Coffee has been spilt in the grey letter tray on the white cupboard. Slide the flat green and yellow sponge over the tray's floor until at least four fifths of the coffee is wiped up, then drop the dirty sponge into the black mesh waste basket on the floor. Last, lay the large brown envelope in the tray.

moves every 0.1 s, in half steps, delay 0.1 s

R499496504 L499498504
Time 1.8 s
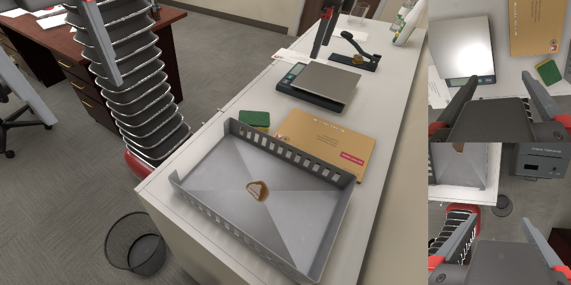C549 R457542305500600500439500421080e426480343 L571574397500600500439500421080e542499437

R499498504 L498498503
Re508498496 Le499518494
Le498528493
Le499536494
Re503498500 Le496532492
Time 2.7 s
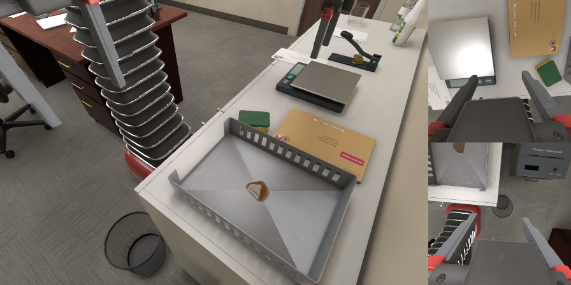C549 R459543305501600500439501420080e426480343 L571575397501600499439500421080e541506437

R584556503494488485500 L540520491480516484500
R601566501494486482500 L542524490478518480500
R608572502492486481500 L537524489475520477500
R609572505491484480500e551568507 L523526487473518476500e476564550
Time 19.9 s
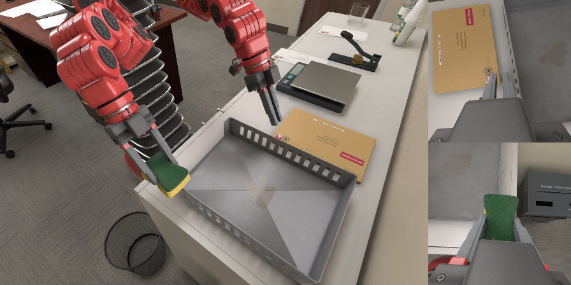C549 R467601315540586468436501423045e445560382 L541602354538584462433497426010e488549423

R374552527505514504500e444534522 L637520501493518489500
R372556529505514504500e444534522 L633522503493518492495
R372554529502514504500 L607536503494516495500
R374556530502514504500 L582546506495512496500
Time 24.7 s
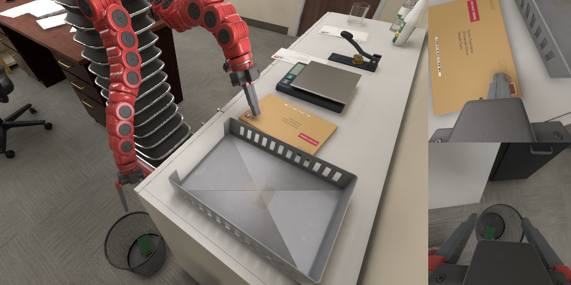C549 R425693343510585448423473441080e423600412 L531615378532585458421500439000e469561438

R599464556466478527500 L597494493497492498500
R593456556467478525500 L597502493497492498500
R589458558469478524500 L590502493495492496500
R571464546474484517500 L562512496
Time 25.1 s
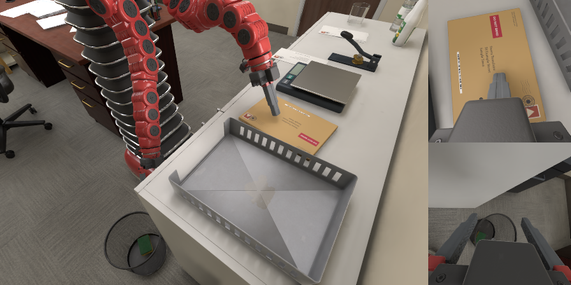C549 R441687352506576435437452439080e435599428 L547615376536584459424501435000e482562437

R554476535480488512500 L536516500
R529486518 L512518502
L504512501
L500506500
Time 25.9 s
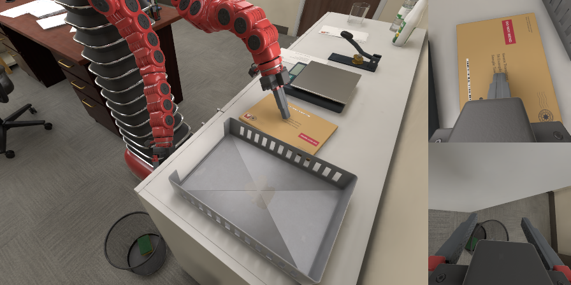C549 R450684358505569428445442440080e439598438 L553618376537583458425500434000e491563438

hold
Le506510502
Le509518505
Le514526508
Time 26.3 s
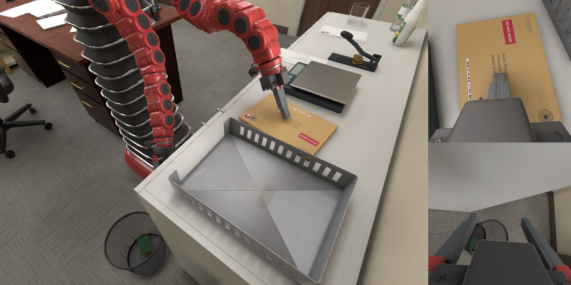C549 R450684357505569428445441440080e439598438 L553618376537583458425500434000e491563438

Le518526509
Le521526512
Le522522515
Le525522517
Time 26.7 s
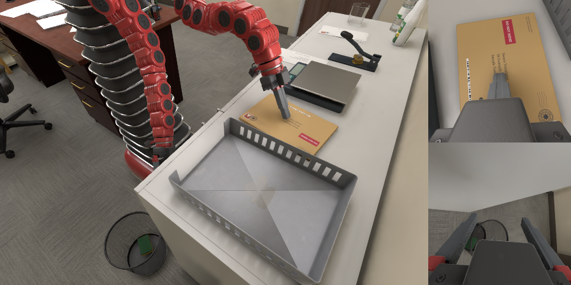C549 R450684357505569428445441440080e439598438 L553618376537583458425500434000e493567439

Le526518518
Le526514518
Le526510518
Le529506518
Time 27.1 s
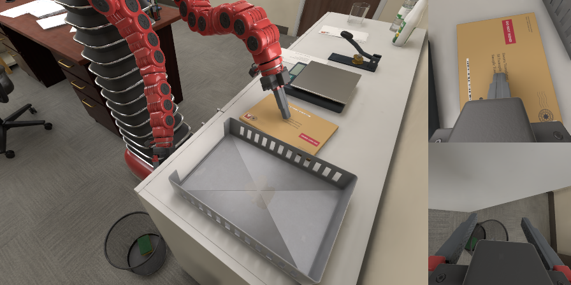C549 R450684357505569428445441440080e439598438 L554617376537583458425500434000e497570442

Le529504518
Le529500518
Le528496517
Le528492517
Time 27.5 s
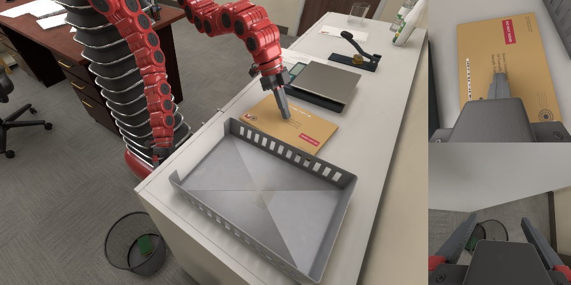C549 R450684357505569428445441440080e439598438 L554618376537583458425500434000e501571445

R500498500 Le526490516
Le524486514
Le523484513
Le521480512
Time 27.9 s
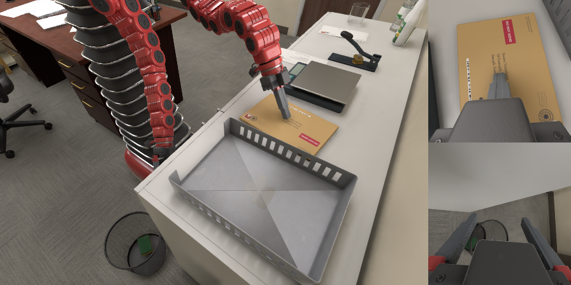C549 R450684357505569428445441440080e439598438 L554617376537583458425500434000e506569448

Le518478509
Le514476508
Le511474506
L493504505
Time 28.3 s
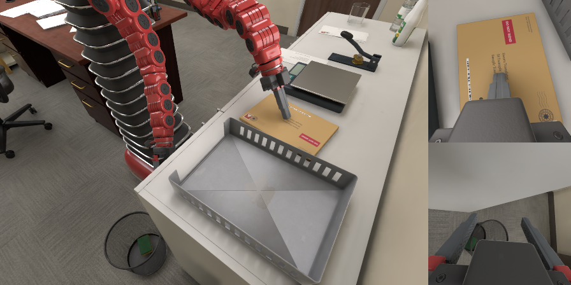C549 R450684357505569428445441440080e439598438 L554618376537583458425500434000e509565450

L488504508
L479504517502500504500e503496518
L463504527503500505500e501498524
L449504539
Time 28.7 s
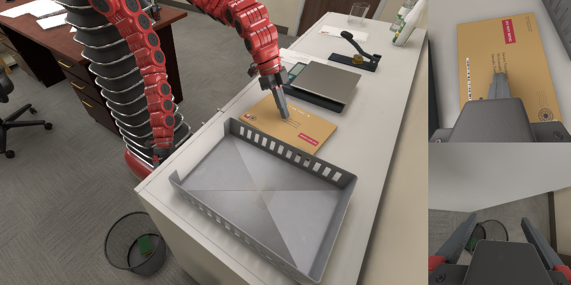C549 R450684357505569428445441440080e439598438 L552617377537583458425500434000e510563453

L441506548506500505500
L439506548506500505500
L437506550506500505500
R502494504497498500500 L436506549506500505500
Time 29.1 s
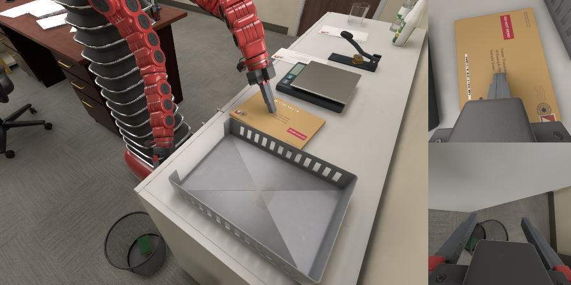C549 R450684357505569428445441440080e439598438 L543618384536584460425500434000e510564460

R512486514495496503500 L436506549505500507500
R526472531489492507500 L436506549507500508500
R545454553483486512500 L435506550
R560440573475480516500 L438502545506502505500
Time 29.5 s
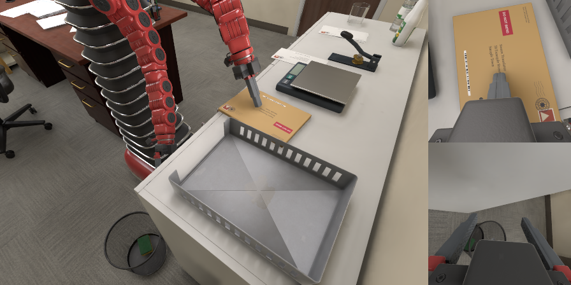C549 R452681360505566425448438441080e440597441 L532618392534586462425500433000e508565467

R568428588469476519500 L448496543506500505500e491498524
R573420588465474518500 L460486534
R573416591464474520500 L476470524505500504500
R572416593464472517500 L497456520
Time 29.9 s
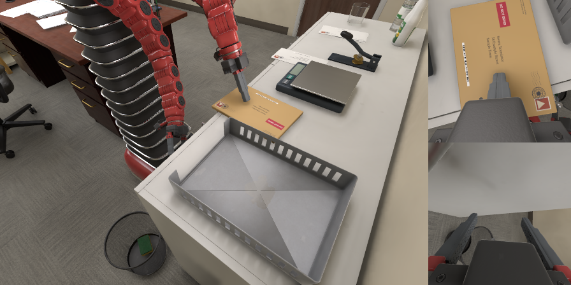C549 R463669374510554416463424446080e443593456 L524616399533587463425500434000e505565472

R570412592464472517500 L521442525e529464515
R569412596463470514496 L549436539e546452532
R569410596463470514500e476480565 L570430556e558446549
R569406596462468513481 L584428564e561442561
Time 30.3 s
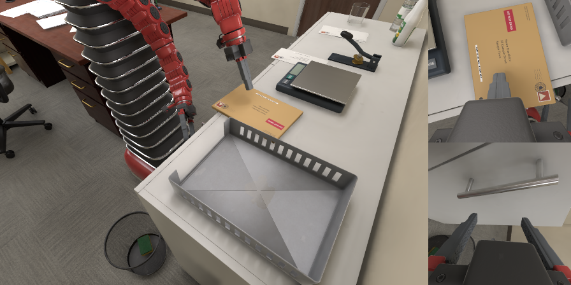C549 R475654389520538410479412458077e442588470 L528607404532588464425500434000e509560475

R569404593462468513500 L594430572e559448567
R569404593461468510489 L597438574498500499500e551456574
R572406593463468509500 L603450577497500498500e542468579
R572408593464468507500 L606466579494498495500e531478583
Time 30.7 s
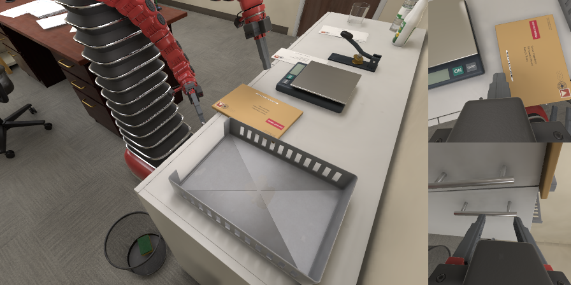C549 R486638404534521408492404475051e438584480 L544596416532588464425500434000e519551485

R569408590462468506500 L609478581494498495500e520500577
R563418581465470505500 L611484583492498494500e513508577
R550432563472476503500 L610484580491498493500
R535454543480482502500 L610486580492498491500
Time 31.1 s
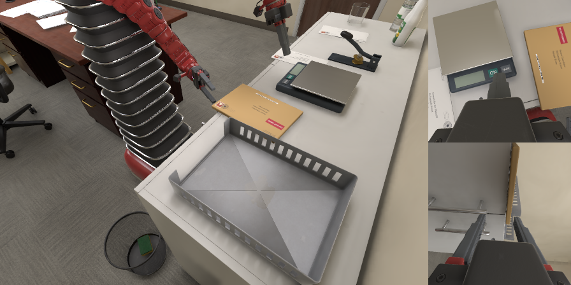C549 R498624419549505413499400493051e435581486 L563592430534585461425499433000e523550499

R517474524 L609484579493498489500e513510551
L598486573492498491500e514514540
L576486555
R499498502 L549492539497498495500
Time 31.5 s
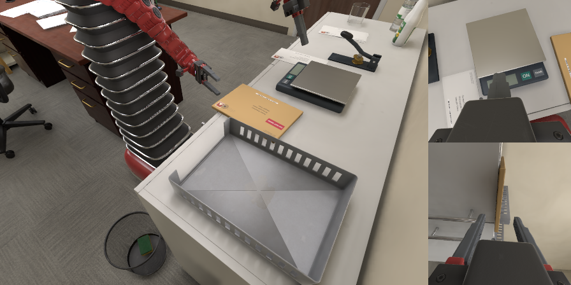C549 R501620423554500416500400500051e433581487 L581590443538582457426499433000e526551508

L523494519
hold
hold
L497498500
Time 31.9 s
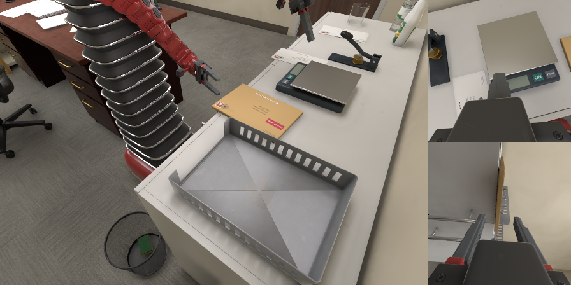C549 R501620423554500416500400500051e433581487 L586590446540581456426500433000e527551511

hold
hold
hold
R497500498 L494498498
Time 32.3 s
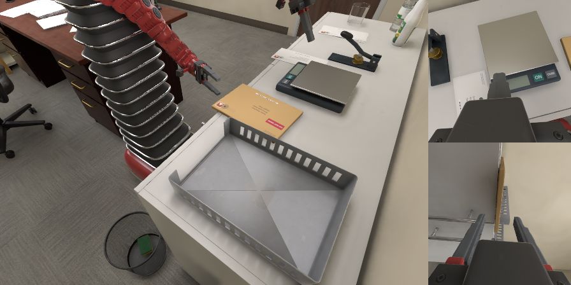C549 R501620423554500416500400500051e433581487 L586590446540581457426500432000e527551511

hold
hold
hold
R496498499
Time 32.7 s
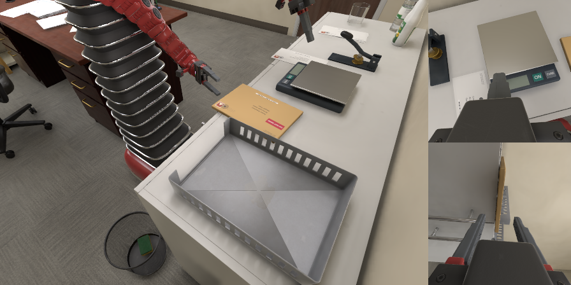C549 R501620423554500416500400500051e433581486 L585590446540581457426500432000e527551511

hold
hold
R503498492
R511498483500498500500
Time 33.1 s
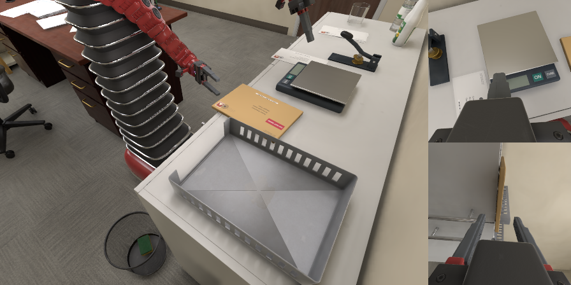C549 R501620423554500416500400500051e433581487 L585590446540581457426500432000e527551511

R525498466500496500500
R537498450500494500500
R542496441
R540498443500496500500
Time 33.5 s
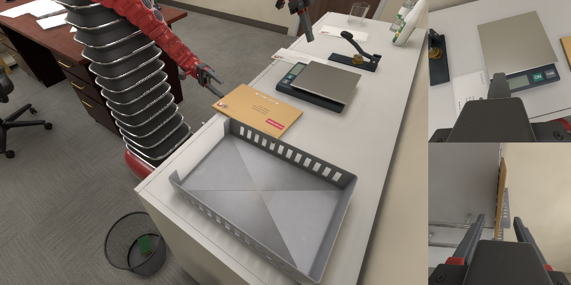C549 R505620417556500417500400500051e435582483 L585590446540581457426500432000e527551511

R530496455500496500500
R518498471
R508498486
hold
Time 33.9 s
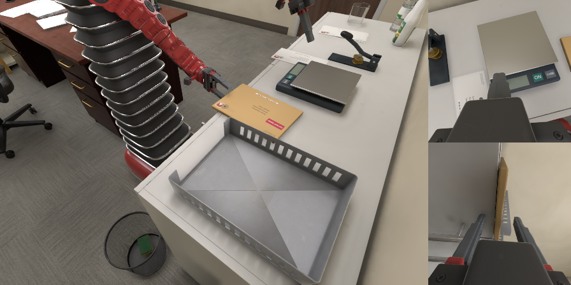C549 R511620410557500418500400501051e439584477 L585590446540581457426500432000e527551511

R498498499
R497498500500500500460
R497498500500500500460
R496498499500500500460
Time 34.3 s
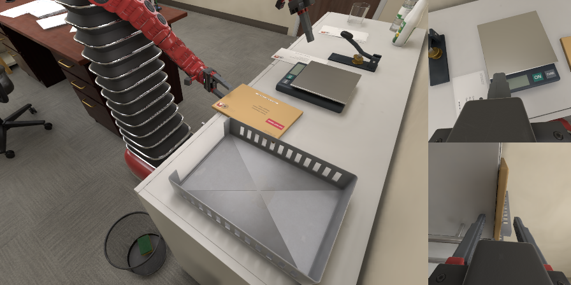C549 R511620409557500418500400500050e439584477 L585590446540581457426500432000e527551511

R497498498500500500460
R497498500500500500472
hold
hold
